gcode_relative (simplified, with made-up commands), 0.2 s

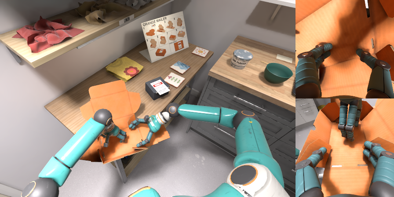R 462 -137 846, 16 82 -54, 98 -19 1, 94, tips 0 -55 145, 12 56 146, -12 55 146. L 517 -39 819, 9 -9 -99, 61 79 -2, 62, tips 0 37 144, 12 -38 145, -12 -45 147. Base. Camera 105 20 1582, 55 -35 -76, -52 -86 2

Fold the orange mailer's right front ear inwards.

T1 G91 G1 X-0.2 Y-2.4 Z0.8 A0.0 B0.0 C0.0 S98.5
T1 M100 (thumb) 0.0 -2.7 0.0
T1 M100 (index) 0.0 1.1 -0.4
T1 M100 (middle) 0.0 2.3 0.0
T2 G91 G1 X0.0 Y0.0 Z0.0 A0.0 B0.0 C0.0 S74.5
